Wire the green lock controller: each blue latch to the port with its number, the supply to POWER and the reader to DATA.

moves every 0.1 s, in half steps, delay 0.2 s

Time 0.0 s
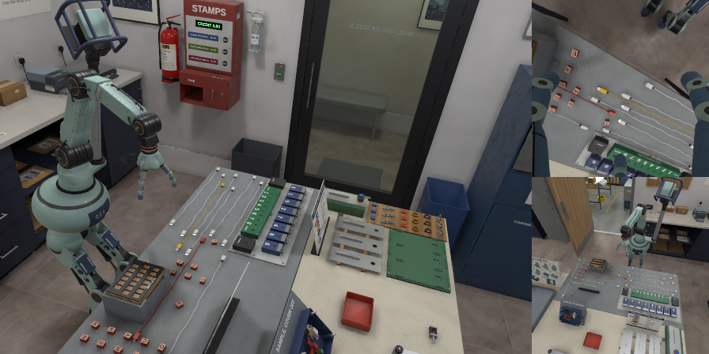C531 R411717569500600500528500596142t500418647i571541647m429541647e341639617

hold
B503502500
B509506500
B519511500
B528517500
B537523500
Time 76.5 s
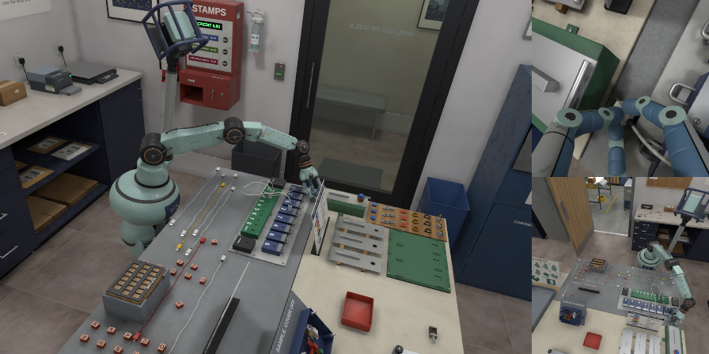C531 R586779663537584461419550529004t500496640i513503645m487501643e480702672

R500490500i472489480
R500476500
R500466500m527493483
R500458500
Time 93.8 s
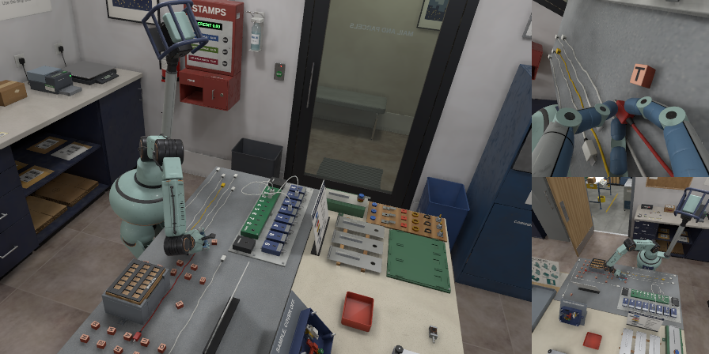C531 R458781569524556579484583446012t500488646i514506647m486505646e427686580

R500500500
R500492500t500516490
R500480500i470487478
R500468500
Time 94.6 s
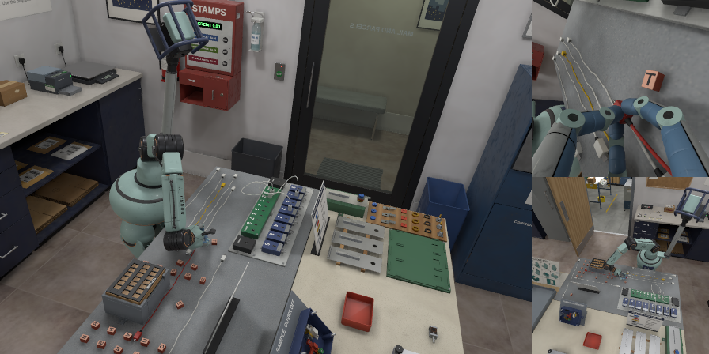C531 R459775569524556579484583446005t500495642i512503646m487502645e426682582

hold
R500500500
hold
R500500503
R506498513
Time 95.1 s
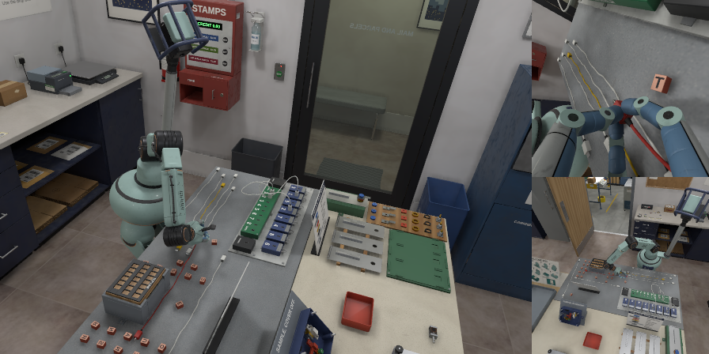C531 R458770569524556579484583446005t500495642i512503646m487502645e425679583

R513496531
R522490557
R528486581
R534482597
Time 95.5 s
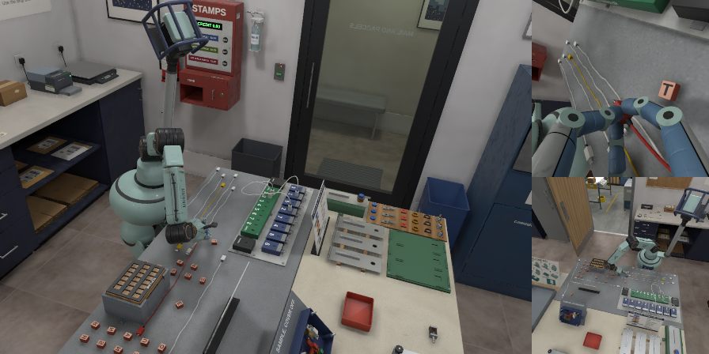C531 R461770576524556579484583446004t500495642i512503646m487502645e427675587

R535482604
R532480606
R532478606
R532478606
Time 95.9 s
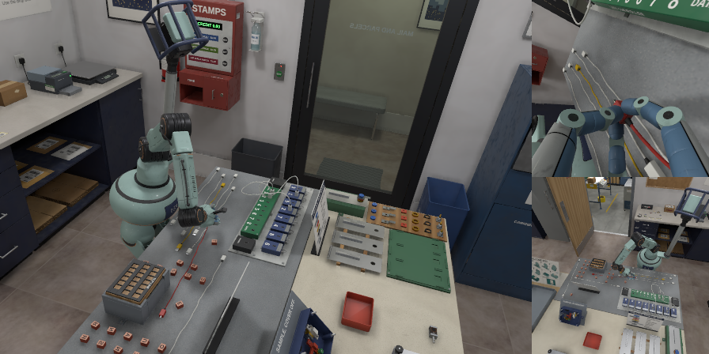C531 R468766598524556579484583446004t500495642i512503646m487502645e431664600

R532478606
R532478606498500501500
R532480606496500501500
R532482609487500503500
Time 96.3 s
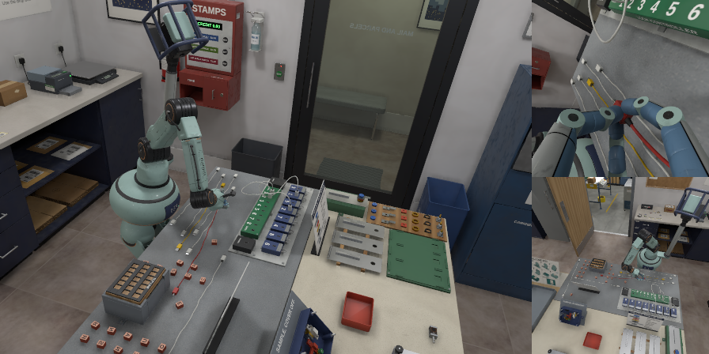C531 R475761622524557579483582445004t500495642i512503646m487502645e433654614

R530482608480500507500
R533482611474500506500
R533484611470500507500
R532486606468500509500
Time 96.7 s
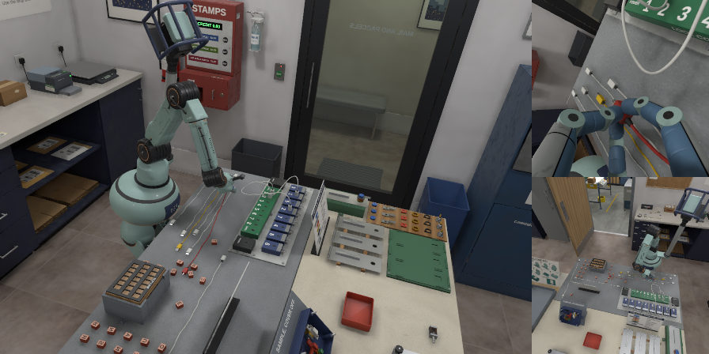C531 R482758645521569570480573434004t500495642i512503646m487502645e430644633

R532488604466500510500
R529490601465500511500
R531492599464500510500
R530492595465500508500
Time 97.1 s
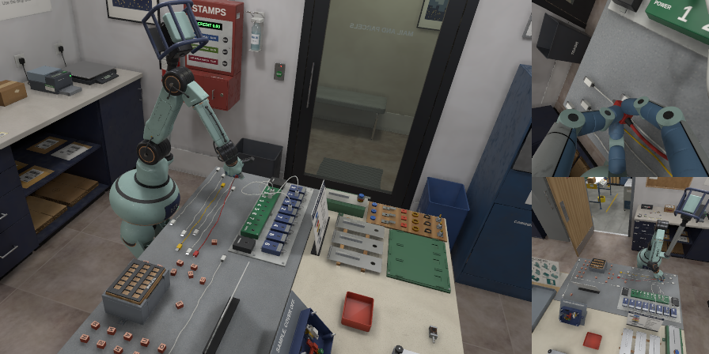C531 R489756668514586550476552418004t500495642i512503646m487502645e423638649

R529494593466502510500
R528496596465502511500
R530494595464500510500
R541482577461500509500
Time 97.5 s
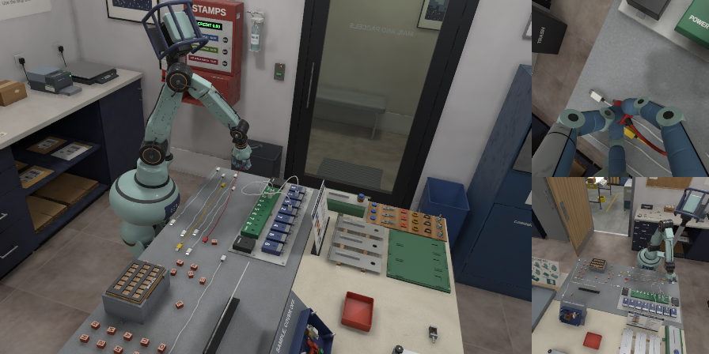C531 R494755685508596528473529408004t500495642i512503646m487502645e424638655

R555468550459502511500
R567470496458502512500
R576478447458502512500
R579490423459500511500
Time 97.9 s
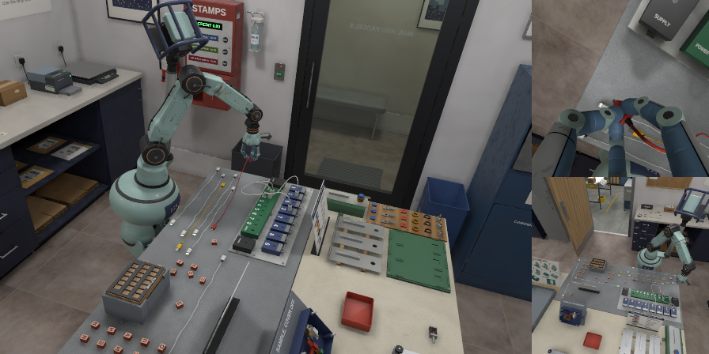C531 R506750697499600494472494404004t500495642i512503646m487502645e438646668

R580498418462500511500
R580504418464500510500
R578510419468500509500
R566530429472500508500
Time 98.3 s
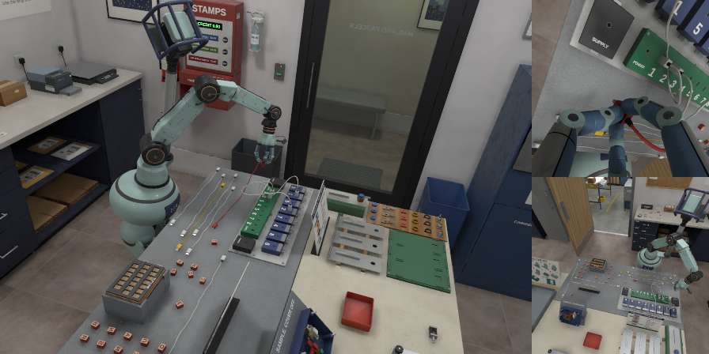C531 R523748679491594467473465410004t500495642i512503646m487502645e453658672

R552554444474500506500
R528568468483498504500
R510570487491498502500
R499552496
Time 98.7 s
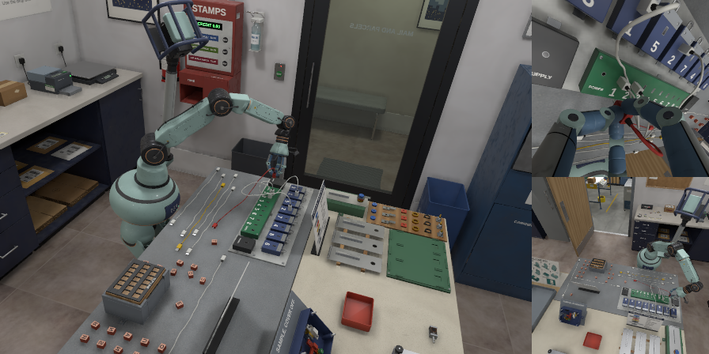C531 R534758668486586451475449418004t500495642i512503646m487502645e466672674

R497534497
R499516498
hold
R500500500
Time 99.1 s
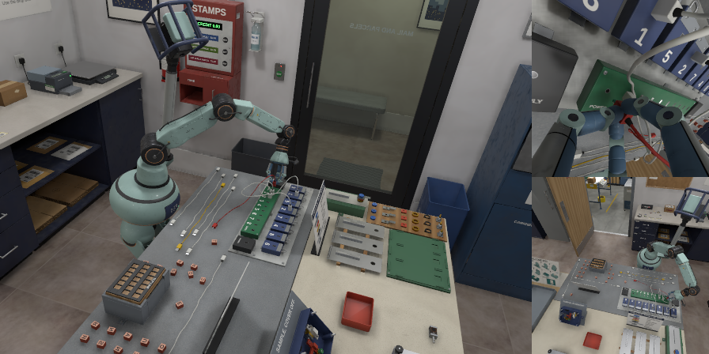C531 R534766667486585450476448418004t500495642i512503646m487502645e468676675

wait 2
R501504502
R503510503
R505512503
R504510502
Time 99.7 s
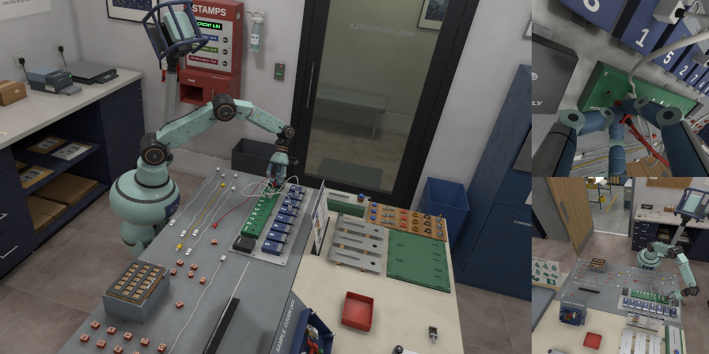C531 R534766667486585450476448418004t500495642i512503646m487502645e468676675

R501510502501500502500
R500508500
R500508500
R500508500
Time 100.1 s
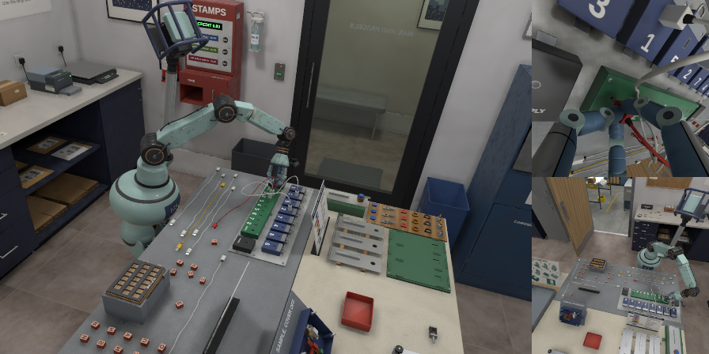C531 R535769668486585450476448418004t500495642i512503646m487502645e469678675

R501508502497500500500
R501508502496500501500
R501510502494500502500
R500512500494500502500
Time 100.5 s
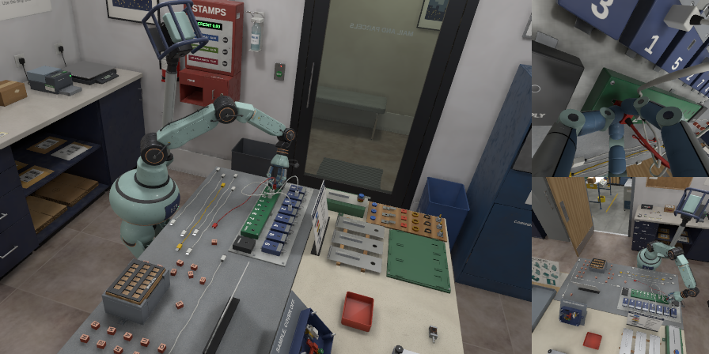C531 R535770668486585449476447419004t500496642i512503646m487502645e470680676

R500512500496500501500
R499512498
R500512497
hold
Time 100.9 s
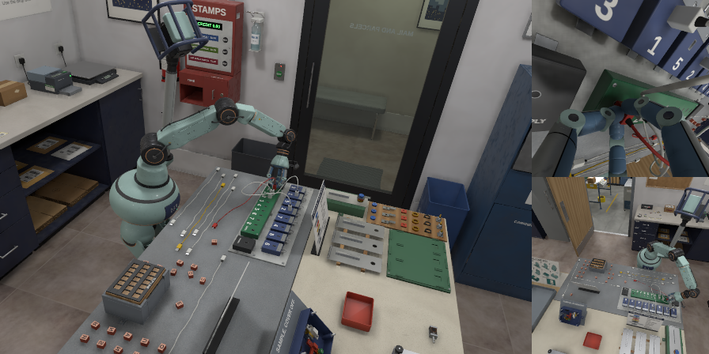C531 R535771668485583446477444420004t500496642i512503646m487502645e471681677

hold
R499510496509500498500t500512492i471487479m529488480
R499508496515500496500t500510493i473488481m527489482
R497500500t500509494i474489482m526490483
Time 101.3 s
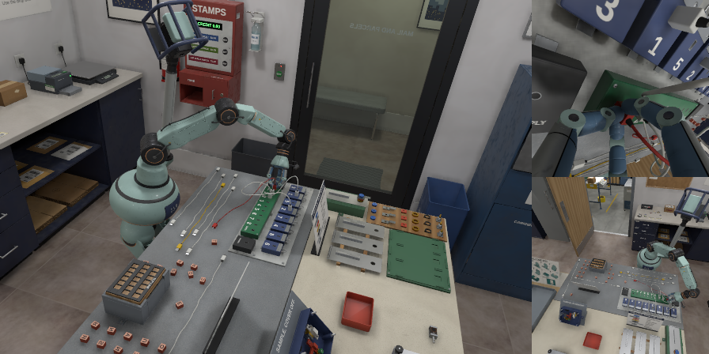C531 R535771668485583447477445420004t500496642i512503646m487502645e470681677

R497496503t500507496i480491488m520492489
R498496504500502500500t500503499i493497497m507498497
Rt500500499i501501500m500501500
Rt500498500i502502500m498502500
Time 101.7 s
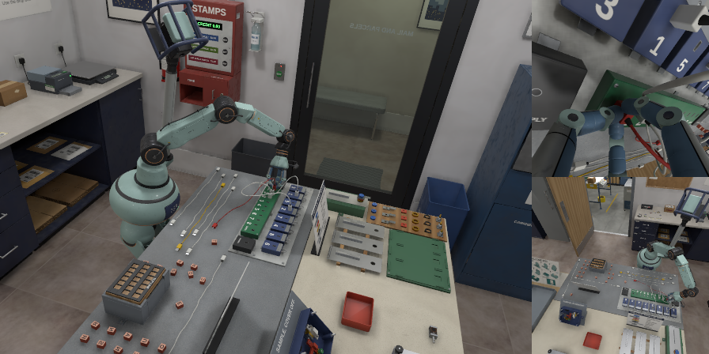C531 R535771668486586451475449417005t500495643i513503646m486502646e469678675

Rt500496499i503502499m496503499
Rt500487502i505505499m494507500
Rt500488503i504507499m496506500
Rt500490503i502505500m499505501
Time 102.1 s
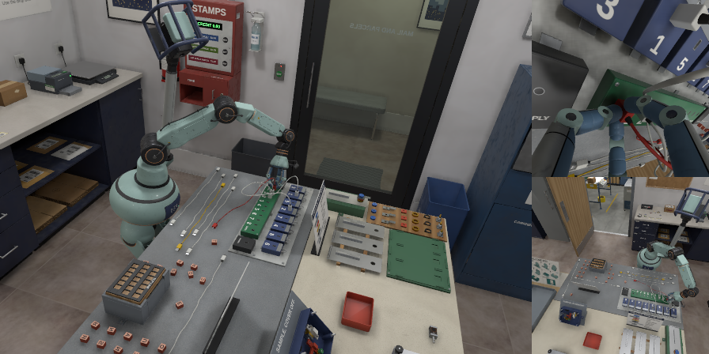C531 R535771668486586451475449418012t500492642i516505646m484504646e469678676

R499498498503500500500t500495502
R499492496519500495500i500500501
R499484493535500489500i500500501
R498480491544500487500
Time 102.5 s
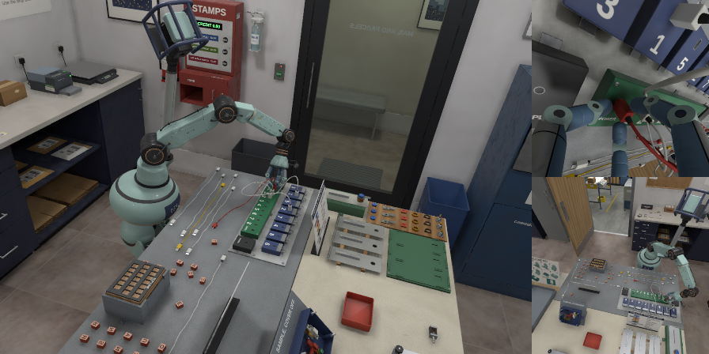C531 R534771669486587454475452416026t500480646i519511646m481510646e468676674

R496480493545500488500
R496482493545500488500
R498484491542500488500t500504501i495498500m504498500
R499490493528500492500
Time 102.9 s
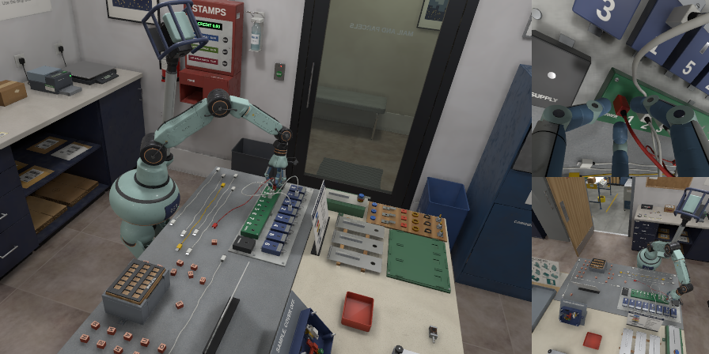C531 R534767668495598483472482406027t500479646i519511647m482510647e461664663

R500496497t500505500i495497500m504498500
R501500502t500506500i495497500m505498500
R501500502500500500500t500506500i495497500m504498500
Rt500505500i495497500m505497500
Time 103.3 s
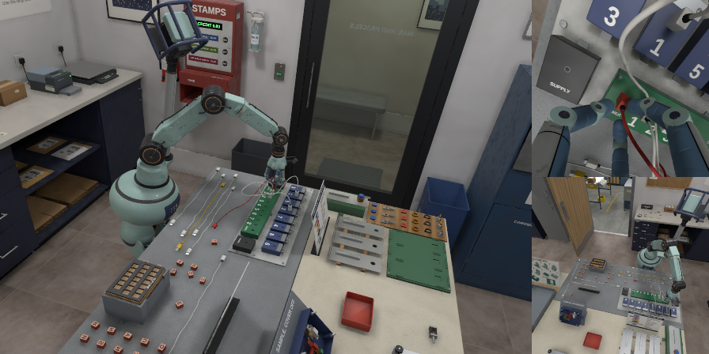C531 R534765667500600499471499404017t500484647i514508647m485508647e459661659

Rt500502499i497498499m502498499
Rt500507496i490494494m509494495
R500502500t500501500i499499500m502499500
R500508500
